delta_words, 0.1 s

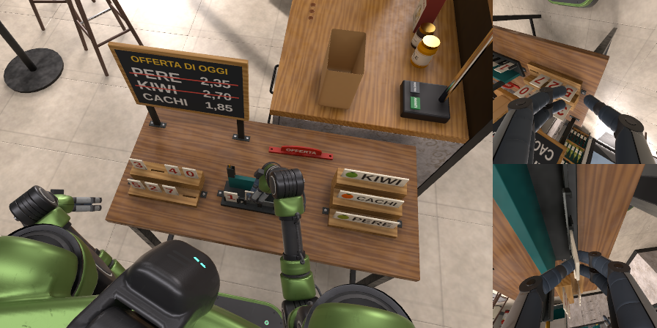R 2 1023 428, -43 90 -3, -15 -10 -98, 0, tips 0 -6 144, 12 9 146, -12 10 146. L -491 984 379, 43 84 33, -90 40 17, 25, tips 0 22 145, 12 -21 146, -12 -21 146. Base. Camera 1991, -2 89 46, 100 2 0

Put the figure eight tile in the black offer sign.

R down 24t500527482i500473485m500474486 L right 0 open 1t500500500i500500500m500500500 B500500500
